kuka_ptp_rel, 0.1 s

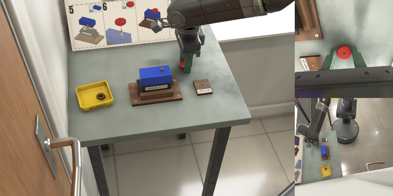R joints 18 54 63 0 64 -34, 627 -252 16, 0 0 -100, 28 -96 0, 38. Torso joints 371. Camera 633 517 739, 9 -65 -75, -99 -12 -2

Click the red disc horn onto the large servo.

GRIP(21.0)
